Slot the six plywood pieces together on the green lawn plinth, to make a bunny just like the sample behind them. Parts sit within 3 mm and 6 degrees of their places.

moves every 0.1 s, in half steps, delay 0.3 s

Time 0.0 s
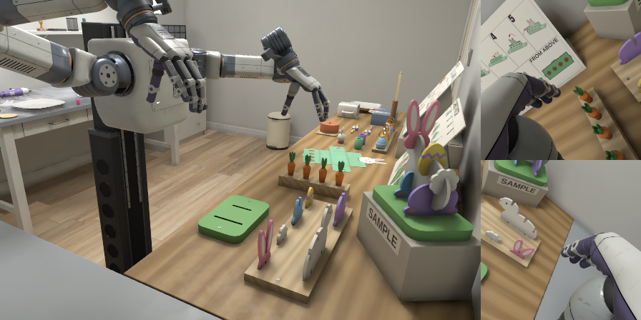C521 R469534417500600501588500453096t515488623i521606624m504606625r487607622l472604602e366502419 L546560507500600500412500547096t515512623i521394624m504394625r487393622l472396602e541538597

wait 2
Ri501500500r500489501l500498501
Ri502500500m501500500r500458494l502476507
Rm502500500r502436467l506446496
Rm502500500r503448447l507438468
Ri501500500r502475456l504462454
Rl502488462
Rl500500483
Rr500501495l501500495
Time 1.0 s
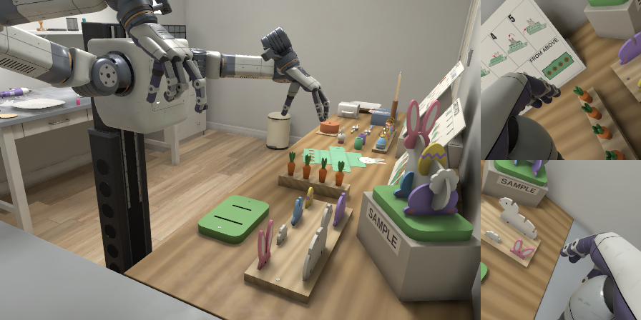C521 R469534417500600501588500453096t515488623i523606624m506606625r490540581l478542587e366502419 L546560507500600500412500547096t515512623i521394624m504394625r487393622l472396602e541538597

Rl500500498
R501500504506502497500
R506502511513504493500
R510504518522508488500e496510499
R516502524531510485500e493510499
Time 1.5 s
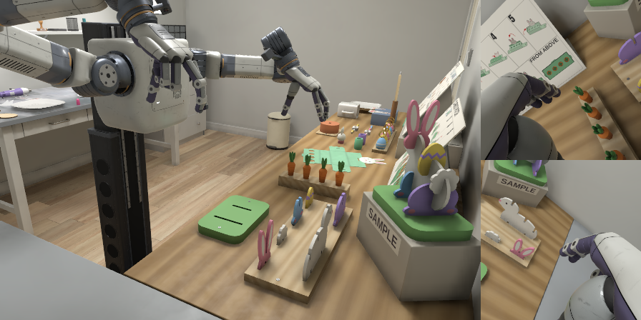C521 R469534417500600501588500453096t515488623i524605624m506606625r490540567l479539560e366502419 L546560507500600500412500547096t515512623i521394624m504394625r487393622l472396602e541538597

R520498531539514480500e491518497
R525496538549516478500e491524494
R527490544561520475500e490530493
R532480548570524474500e491536492
R533470549580526472500e493542490
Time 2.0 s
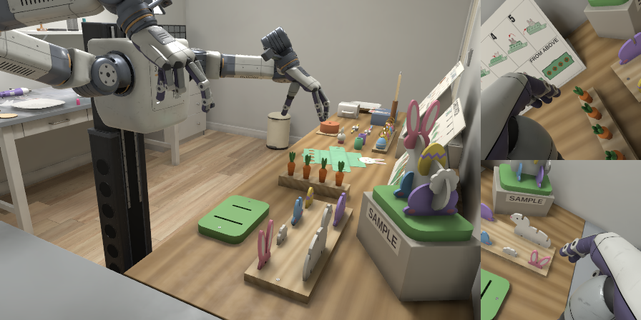C521 R473534424514596525584502445096t515488623i524605624m506606625r490540566l478539560e364506418 L546560507500600500412500547096t515512623i521394624m504394625r487393622l472396602e541538597

R536458546590528473500e494546489
R537446539602528476500e496548487
R536436529611528477500e503548489
R534428517620528483500e504552487
R533424501629524486500
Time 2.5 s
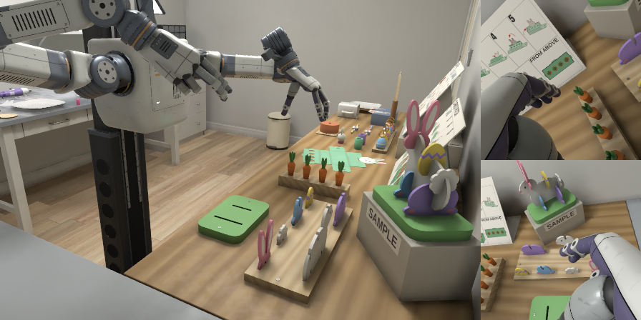C521 R483525438544554572573525436096t515488623i524605624m506606625r490540566l478539560e363516416 L546560507500600500412500547096t515512623i521394624m504394625r487393622l472396602e541538597

R532426484637522491500
R534434466643518497500
R536450451649512502500
R539468440653508507500e537558480
R543492436656502512500e539550483
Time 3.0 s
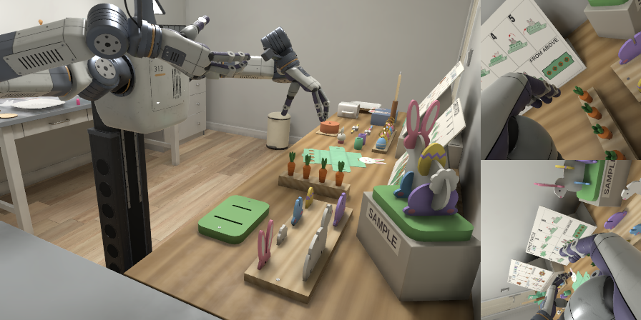C521 R492503438563461567568569476096t515488623i524605624m506606625r490540566l478539560e365528413 L546560507500600500412500547096t515512623i521394624m504394625r487393622l472396602e541538597

R549516439657498516500
R556544448656496521500
R562568462653494524500
R562588482649494528500
R561602501645496532500e562524488
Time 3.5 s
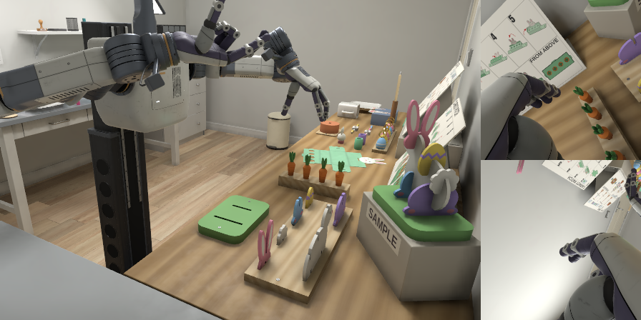C521 R501497421569429487564552557096t515488623i524605624m506606625r490540566l478539560e373539409 L546560507500600500412500547096t515512623i521394624m504394625r487393622l472396602e541537597

R560610516639502535500e568514488
R554612525631508538500e566508489
R548612531622516541500e572506492
R540606531611524541500e576504496
R529596531594532541500e575496498
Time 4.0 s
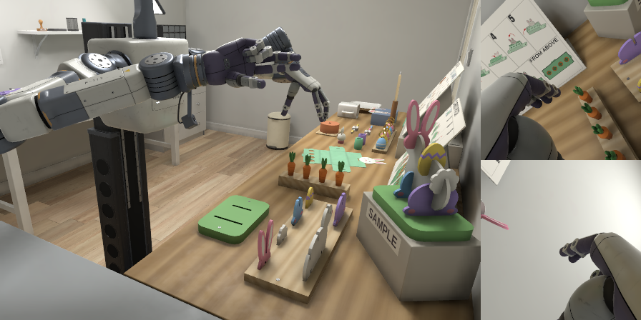C521 R517523416579506439560469574096t515488623i524605624m506606625r490540566l478539560e388546406 L546560507500600500412500547096t515512623i521394624m504394625r487393622l472396602e541538597

R519584529580534541500e568490499
R512574531567536540500e568488502
R503564531554536539500e565484505
R498556531546536536500e557484505
R492544531537534533500e552484506
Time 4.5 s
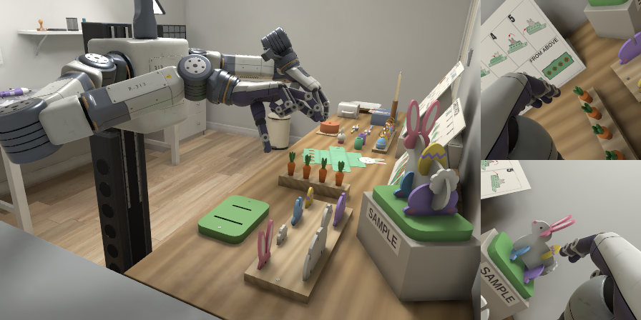C521 R526553425548582468587452509096t515488623i524605624m506606625r490540566l478539560e410545404 L546560507500600500412500547096t515512623i521394624m504394625r487393622l472396602e541538597

R489536528529532531500e547482506
R486530526523528528500e543482508
R488522521519524524500e533486507
R489516517514520520500e531484508
R490512513509516514500
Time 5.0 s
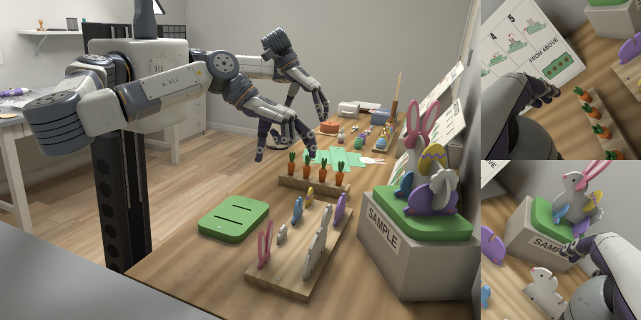C521 R524566433518598490594480472096t515488623i524605624m506606625r490540566l478539560e420542405 L546560507500600500412500547096t515512623i521394624m504394625r487393622l472396602e541538597

R492508509506512511500
R496504504503508508500
R499500501
hold
R500500500
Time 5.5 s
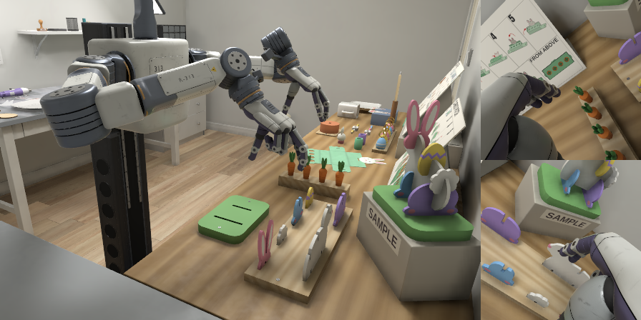C521 R520570438501600500589499455096t515488623i524605624m506606625r490540566l478539560e427539407 L546560507500600500412500547096t515512623i521394624m504394625r487393622l472396602e541538597

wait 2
R516504507t500509501i500488501m500491500 L503500506
R530510512t500512501i500485501m500488500 L506500511
R540514516t500513501i500487500m500488500 L512500522
R541516518t500512500i500489500m500488500 L517500534
R541520518t500513500i500488500m500488500 L522500544
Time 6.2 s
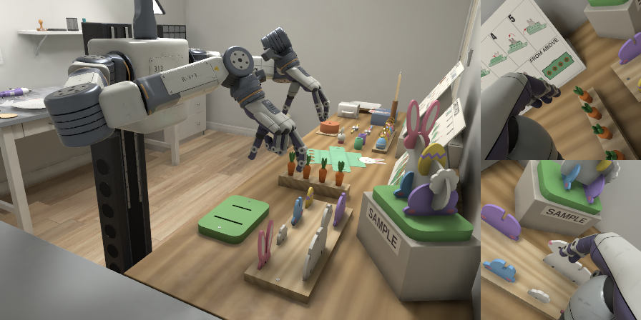C521 R521570438500600500589500454096t515490624i524603625m506605625r490540566l478539560e429539407 L546560507500600500412500547096t515512623i521394624m504394625r487393622l472396602e541538597

R538524515t500512500i500488500m500488500 L525500549
R534530514t500512500i500488500m500488500 L529502553
R530534512t500511500i500488500m500488500e526508514 L530500555
R526540511t500510500i500493500m500488500 L529500556
R518542507t500509500i500495500m500495500 L526500553
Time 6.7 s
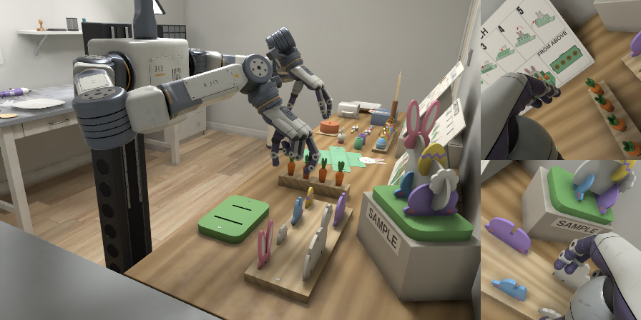C521 R531575443499600500589501454057t515510624i524580625m506584625r490540566l478539560e439541411 L550560516500600500412500547096t515512623i521394624m504394625r487393622l472396602e540539607

R511546506t500503500i500497500m500495500 L525500546
R506548503t500503500m500497500 L522498538
R503544500t500502499i500498499m500497499 L514500528
R500538500t501510498i499495499m500495498r500501498l501501498 L509500517
R500522500t500503500i500498500m500498500r500500499l501500500 L503500508
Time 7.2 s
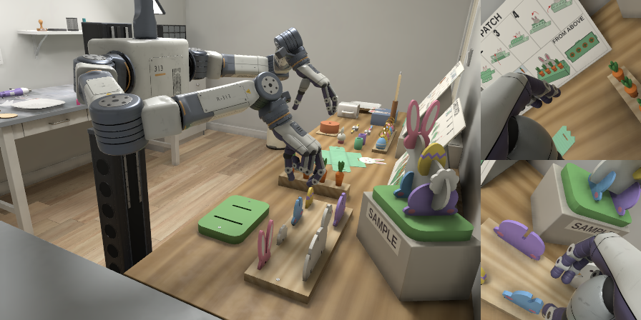C521 R537586445499600500589501454030t515524624i524568626m506570625r490540566l478539560e443547414 L558560530500600500412500547096t515512623i521394624m504394625r487393622l472396602e534539622

Rt500507498i500497499m500496499r500500498l500500498
Rt499496501i501503501m500502501r500500501l500500501
Rl500500501
Ri500503501
R500508500t500503501i500495500m500496501
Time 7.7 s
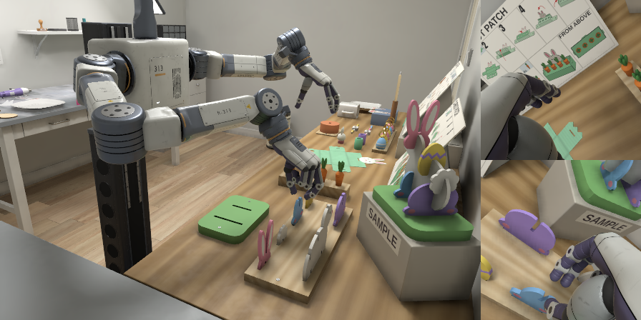C521 R537593445499600500589501454020t515530624i523564625m506565625r490540565l479539559e443549414 L560560534500600500412500547096t515512623i521394624m504394625r487393622l472396602e533539624

R500522500
R500536500t500506500i500494500m500495500
R500546500t500506500i500494500m500494500e496516501
R500548500t500505500i500494500m500494500e496516501
R500540500t500505500i500494500m500494500e496514501
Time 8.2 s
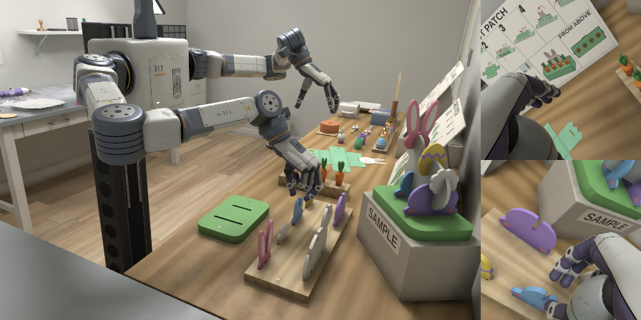C521 R537594445499600500589501454019t515530625i524563626m506564626r490540566l479539560e443550415 L560560534500600500412500547096t515512623i521394624m504394625r487393622l472396602e533539624

R500524500t500505500i500494500m500494500
R500510500t500505500i500494500m500494500
Rt500503499i499497499m500498499
Rt501510496i498495497m500497497r500500498l500500499
Rt502517493i498493496m500494496r500500497l501500497
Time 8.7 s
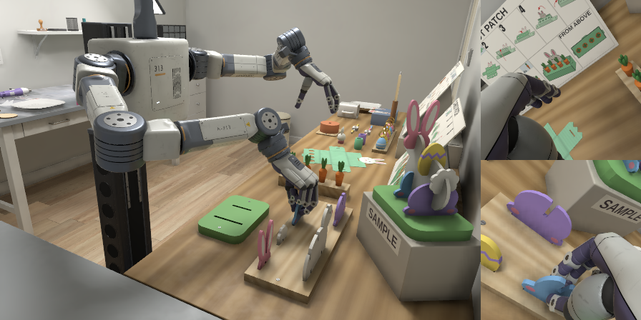C521 R537604445499600500589501453003t515536625i524555626m506555626r490540566l479539560e442554415 L560560534500600500412500547096t515512623i521394624m504394625r487393622l472396602e533539624

Rt502519493i498492496m500493496
Ri498491496m499492496r500500497l501501497
Rt502517494r500500497l501500498 L500500500
Rl500500498
Rr500500497l500500498
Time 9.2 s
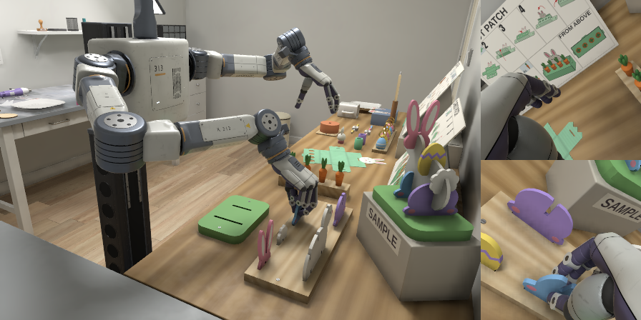C521 R537605445499600500589501453001t515538624i524554625m507554625r490540564l479539557e442554415 L560560534500600500412500547096t515512623i521394624m504394625r487393622l472396602e533539624

hold
R500496500r500501497l500501498
R500482500
R497466500499498499500
R484458504500482497500r500501498l500501498
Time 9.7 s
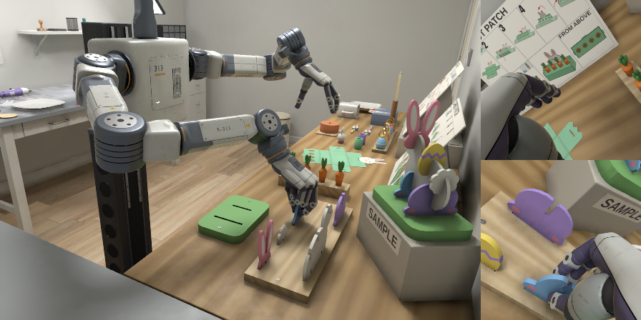C521 R537604445499600500589501454001t515538624i524554625m506554625r490540560l479540554e442554415 L560560534500600500412500547096t515512623i521394624m504394625r487393622l472396602e533539624

R470462510501462499500
R455474515501444499500
R446486518500434500500i498491497r499501499
R441496521500426500500
R441496521501420499500e436484477
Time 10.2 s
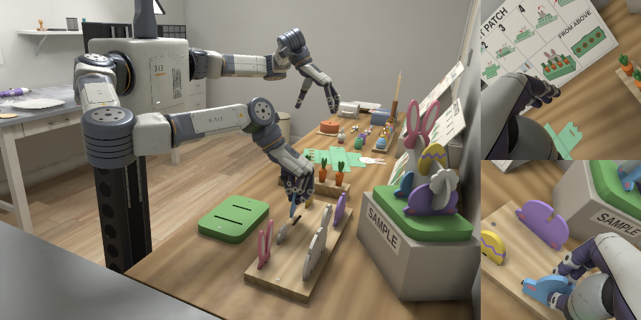C521 R533596447501600500595499470001t515538624i524554625m506554625r490542557l478541551e438551413 L560560534500600500412500547096t515512623i521394624m504394625r487393622l472396602e533539624

R439498519503418497500e440484481
R441496521503418497500
R439496522501418499500
R441496521501420499500
R441500521503428500500
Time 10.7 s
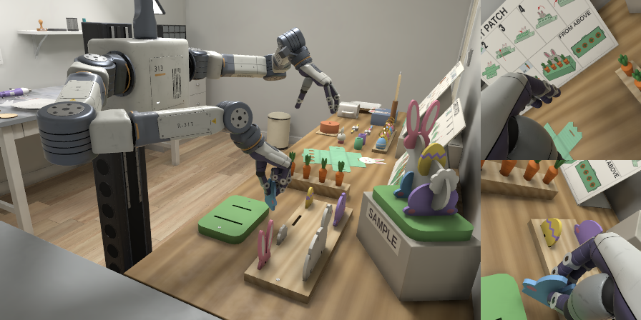C521 R519595452502600501594497535001t515538624i524554626m506554625r490542556l478541551e422547406 L560560534500600500412500547096t515512623i521394624m504394625r487393622l472396602e533539624

R445504519503436500500
R458516515501452501500
R477526509501468501500
R490524504501484501500
hold
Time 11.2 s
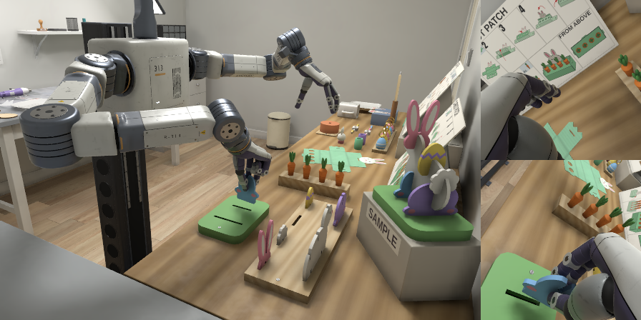C521 R504594457503600504556495583001t515538624i524554626m506554625r489542556l478541551e416548405 L560560534500600500412500547096t515512623i521394624m504394625r487393622l472396602e533539624

hold
R500500500499500501500
hold
hold
R500502500501500499500
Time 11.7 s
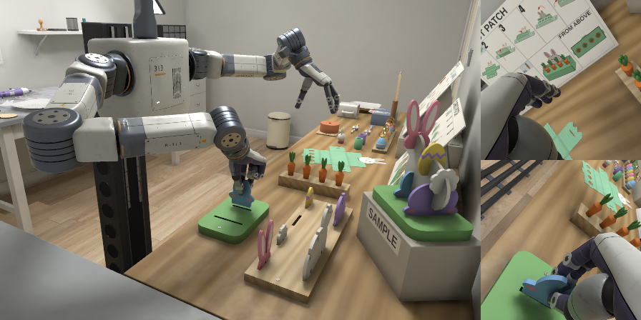C521 R502598458502600504547495588001t515538624i524554626m506554625r489542556l478541551e416551406 L560560534500600500412500547096t515512623i521394624m504394625r487393622l472396602e533539624

R501504501503500497500
R501508501506502497500
R501510501
R501512501
R501510501
